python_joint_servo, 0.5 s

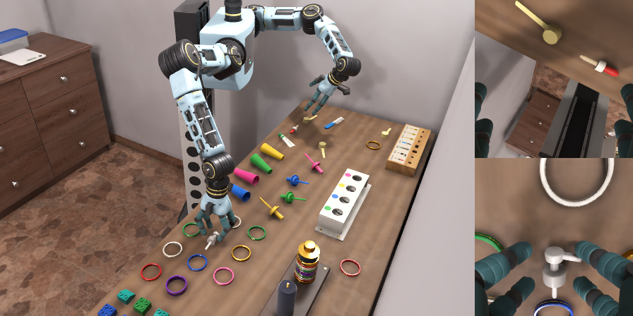R joints 32 121 -90 96 112 -37 -19, 140 -674 813, -4 -14 -99, 97 -24 0, 36, tips 19 -26 131, 19 26 131, -19 26 131, -19 -26 131. L joints 100 -5 -114 65 -52 104 -24, 381 8 930, -49 34 -80, -6 -93 -36, 112, tips 19 66 131, 19 -66 131, -19 -66 131, -19 66 131. Torso joints 666. Base. Camera 362 -1446 1665, -16 79 -59, 98 20 0
right.servo_j([0.564, 2.120, -1.572, 1.673, 1.960, -0.647, -0.325])
right.gripper.move(0.036)
right.move_thumb(0.019, -0.026, 0.131)
right.move_index(0.019, 0.026, 0.131)
right.move_middle(-0.019, 0.026, 0.131)
right.move_ring(-0.019, -0.026, 0.131)
left.servo_j([1.749, -0.083, -1.991, 1.141, -0.904, 1.822, -0.416])
left.gripper.move(0.112)
left.move_thumb(0.019, 0.066, 0.131)
left.move_index(0.019, -0.066, 0.131)
left.move_middle(-0.019, -0.066, 0.131)
left.move_ring(-0.019, 0.066, 0.131)
torso.move(0.666)
base.move(0.000, 0.000, 0.000)

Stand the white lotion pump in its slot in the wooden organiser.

right.servo_j([0.558, 2.077, -1.594, 1.649, 1.947, -0.615, -0.310])
right.gripper.move(0.034)
right.move_thumb(0.019, -0.023, 0.131)
right.move_index(0.019, 0.023, 0.131)
right.move_middle(-0.019, 0.023, 0.131)
right.move_ring(-0.019, -0.023, 0.131)
